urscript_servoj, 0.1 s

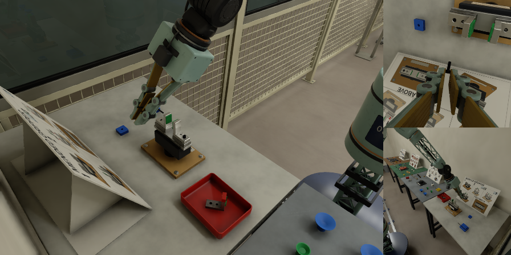R joints 27 39 103 -32 8 1, 857 -453 174, 42 -30 -86, 4 95 -31, 9. Torso joints 157. Camera 1172 63 635, -53 -55 -64, -73 68 3
servoj([0.4742, 0.6884, 1.7941, -0.5504, 0.1448, 0.0246])
rq_move(243)
set_torso([0.157])

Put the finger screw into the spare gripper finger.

servoj([0.5204, 0.6594, 1.8785, -0.5871, -0.0488, 0.0584])
rq_move(255)
